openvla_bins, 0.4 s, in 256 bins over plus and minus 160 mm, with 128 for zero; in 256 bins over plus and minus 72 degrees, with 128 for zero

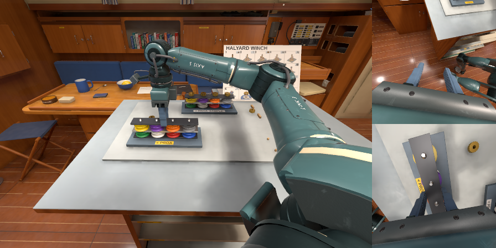R -74 -17 529, 0 83 56, 2 -56 83, 37. L -465 148 134, 28 39 88, 88 26 -39, 50. Base. Head -40 33. Camera 369, 0 -83 -55

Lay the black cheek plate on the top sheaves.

128 131 130 128 128 128 0 128 128 128 128 128 128 116 128 128 128 128 128
